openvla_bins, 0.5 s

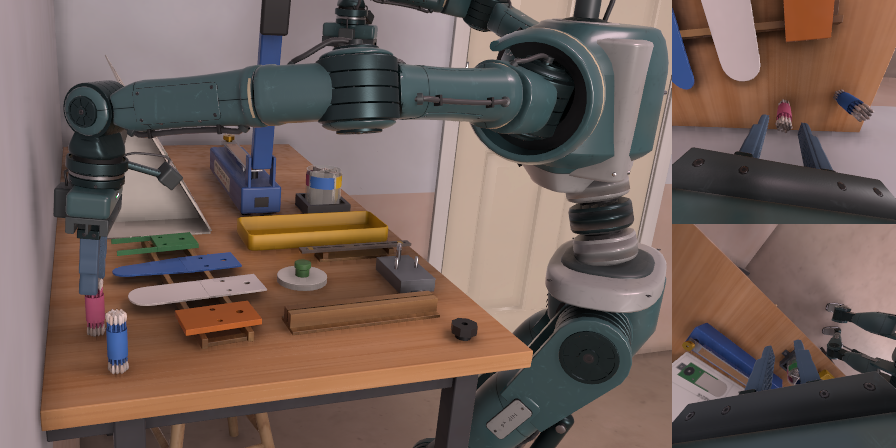R 24 -310 1542, -6 94 33, 97 13 -19, 28. L -300 65 874, -14 95 29, 14 31 -94, 42. Base. Camera 438, 6 -95 -32

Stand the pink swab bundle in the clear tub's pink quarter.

128 128 128 128 128 128 66 128 128 128 128 128 128 50 128 128 128
